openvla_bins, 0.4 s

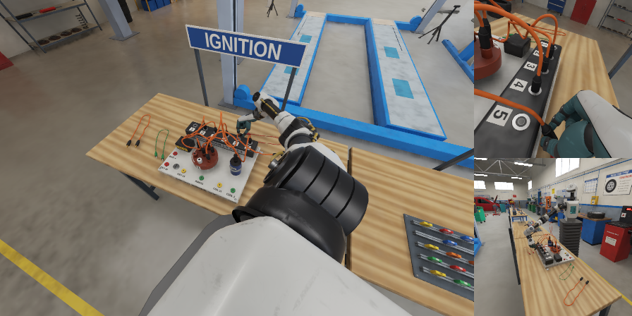R 26 -136 897, -17 78 60, -87 -41 29, 3, tips 18 35 124, 16 60 125, 7 45 62, -10 43 56, -22 42 51. Base. Head -52 55. Camera 736, 0 -57 -82

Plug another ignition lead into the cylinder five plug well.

129 129 128 135 131 126 0 128 128 128 128 128 128 128 128 128 128 128 128 128 128 128 128 128 128 128 128
